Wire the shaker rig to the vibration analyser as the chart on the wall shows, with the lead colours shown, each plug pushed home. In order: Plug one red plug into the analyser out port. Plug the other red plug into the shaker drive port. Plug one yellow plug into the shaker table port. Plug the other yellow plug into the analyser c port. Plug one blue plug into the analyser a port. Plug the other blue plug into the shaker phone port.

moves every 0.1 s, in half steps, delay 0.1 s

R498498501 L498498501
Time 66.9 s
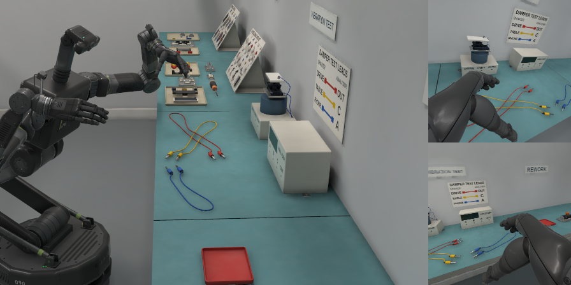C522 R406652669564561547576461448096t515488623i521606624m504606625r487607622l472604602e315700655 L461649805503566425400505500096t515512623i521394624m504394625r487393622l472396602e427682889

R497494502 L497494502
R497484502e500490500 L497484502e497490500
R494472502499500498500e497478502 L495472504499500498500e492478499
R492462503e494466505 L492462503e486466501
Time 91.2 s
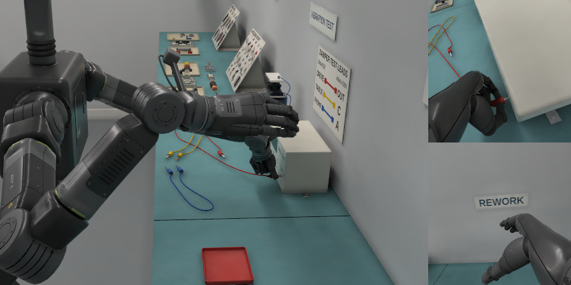C522 R522588483543561566589461478096t515488623i521606624m504606625r487607622l472604602e427624435 L556700660539592490513484402001t517465606i518443608m506455563r490457556l478458551e464644656

L518494497
L520496497
L520496497
L520496497
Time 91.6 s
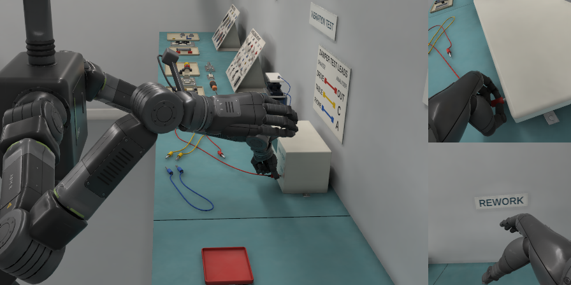C522 R522588483543561566589461478096t515488623i521606624m504606625r487607622l472604602e427624435 L558700660539591490513484402001t516465606i518443608m506455563r490457556l478458551e465643655

L519496499
L516496498
L515496497
L516496498t504484491i504518488
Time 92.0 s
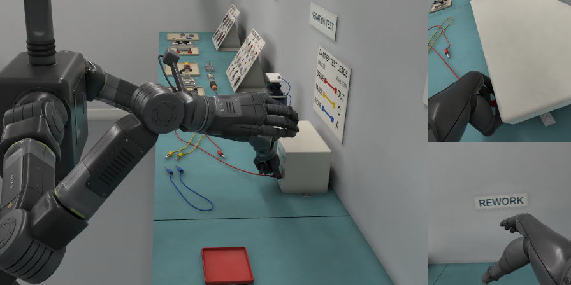C522 R522588482543561566589461478096t515488623i521606624m504606625r487607622l472604602e427624435 L559700660539592490513484402001t516465605i518443608m506455563r490457556l478458551e467642653

L514496499
L507496502
L500498503
L500498503
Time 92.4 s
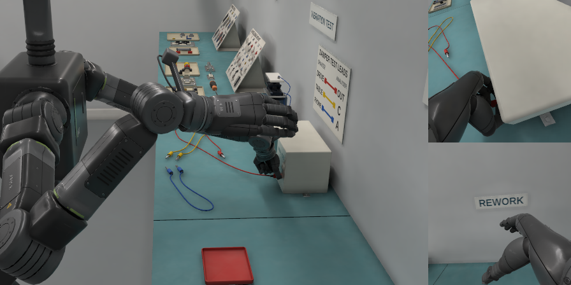C522 R522588482543561566589461478096t515488623i521606624m504606625r487607622l472604602e427624435 L559700660539591490513484402001t516465606i518443608m506455563r490457556l478458551e467642653

L500498503
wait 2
L500498503
L497498502t502487493i503514492
Lt501495498i501505498
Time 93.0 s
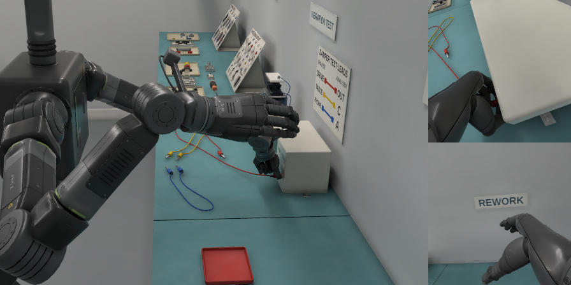C522 R523589482543561566589461478096t515488623i521606624m504606625r487607622l472604602e427624435 L559700660539591490512484402001t517465606i518443608m506455563r490457556l478458551e466643654

Lt500501500i500499500
L498498501498500501500t500501500
Lt500502500i500498500
Lt500503501i500498500
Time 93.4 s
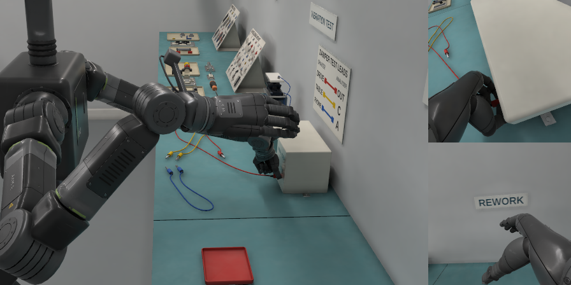C522 R523589482543561566589461478096t515488623i521606624m504606625r487607622l472604602e427624435 L559700660539591489512484402004t517467606i518441608m506455563r490457556l478458551e466643655

Lt500506499i499494499m500501502r500501501l500501501
Lt500508501i499491499m500501505r500501502
Lt500504500i499493499m500502507r500502506l500501504
Li500497500m500501507r500501504
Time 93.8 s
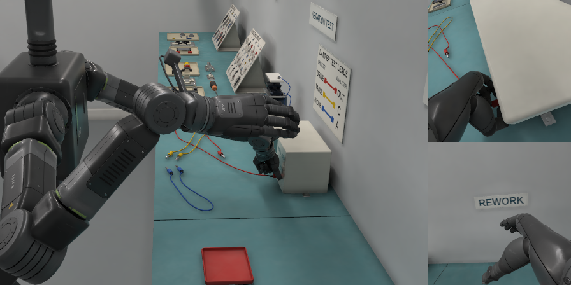C522 R523589482543561566589461478096t515488623i521606624m504606625r487607622l472604602e427624435 L559700660539591489512483402012t517473606i518435608m506456565r490458557l478459551e466643654

L497496502m500500506l501501506
L487488502r500502503
L474476502r500502504l501501504
L454462499502508499500m500500501e462504563
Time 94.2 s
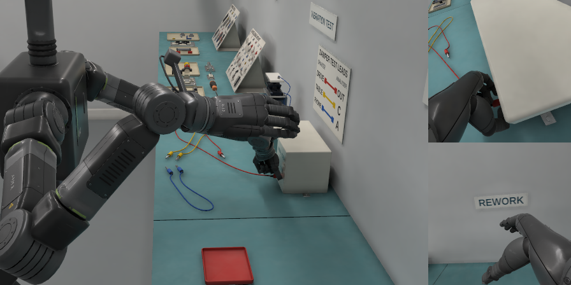C522 R523589482543561566589461478096t515488623i521606624m504606625r487607622l472604602e427624435 L558700660539591489512483402015t517474607i518432607m506456573r490459562l478460557e465643655

L439452498500518497500r500500502
L430458492502528496500r500499501
L432466485503534498500r500499501
L441482474503538498500r500499501
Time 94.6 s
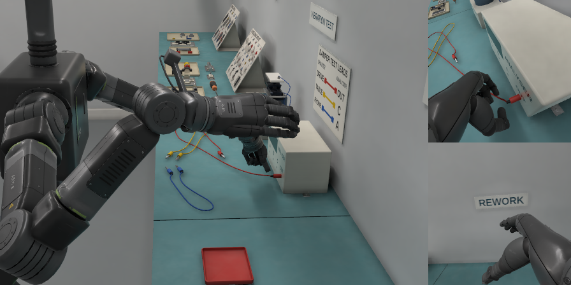C522 R523589483543561566589461478096t515488623i521606624m504606625r487607622l472604602e427624435 L548692659540591486502484401014t517474607i518432608m506456574r490461565l479461559e455644670

L451494467503540498500
L454502461503540498500
L457502462502538496500
L458502463502538496500e463492534
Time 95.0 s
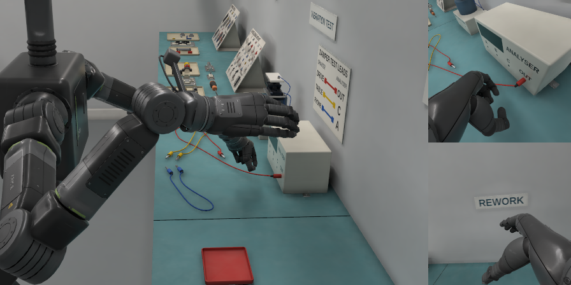C522 R523589482543561566589461478096t515488623i521606624m504606625r487607622l472604602e427624435 L537690652537591479475488404014t517474607i518432608m506456574r490460566l479461559e445645679

L458502463504538495500e466488532
L457502462505540496500
L457502462503540498500
L457502462502538496500
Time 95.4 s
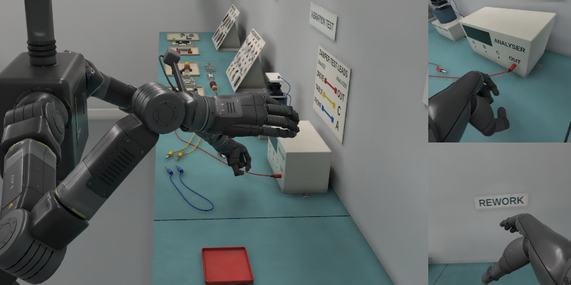C522 R522588483543561566589461478096t515488623i521606624m504606625r487607622l472604602e427624435 L529690644533590472451491413014t517474607i518432608m506456574r490460566l479461559e438643685

L459502461502538496500
L459502461502538496500
L460502462502538496500
L458502463502538496500
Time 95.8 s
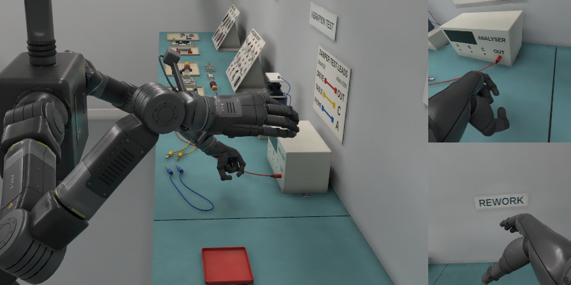C522 R522588483543561566589461478096t515488623i521606624m504606625r487607622l472604602e427624435 L520691636527590466429495429014t517474607i518432608m506456574r490460566l479461559e432642689

L460502462505538496500
L461502464505536496500
L465502466502534496500
L472502476500526497500
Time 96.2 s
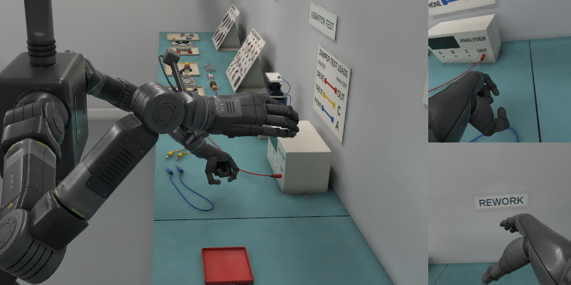C522 R522588483543561566589461478096t515488623i521606624m504606625r487607622l472604602e427624435 L512691628520591463413499450014t517474607i518432608m506456574r490460566l479461559e428640692

L482500486502516499500
L491500491500508500500
hold
hold
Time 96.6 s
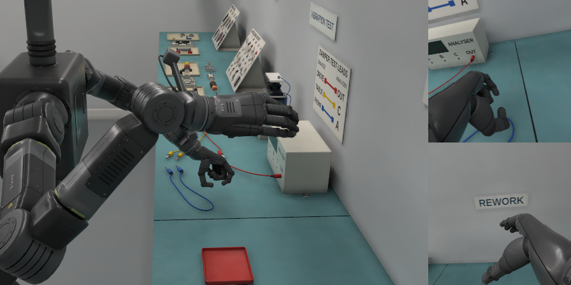C522 R522588483543561566589461478096t515488623i521606624m504606625r487607622l472604602e427624435 L508692624516591462408500462014t517474607i518432608m506456574r490460566l479461559e426639693

hold
hold
hold
L501498502
hold
hold
L501500502
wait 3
